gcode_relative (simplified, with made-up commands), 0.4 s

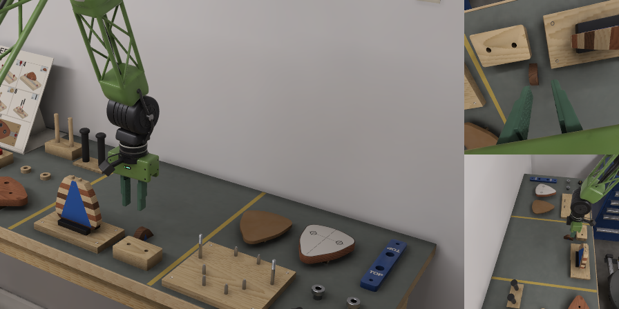R 703 7 84, -1 0 -100, -18 98 0, 32. Base. Camera -346 -1028 883, 74 53 -41, 60 -80 4

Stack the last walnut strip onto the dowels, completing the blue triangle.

G91 G1 X8.4 Y-14.2 Z-37.4 A0.1 B0.1 C-10.2 S31.6
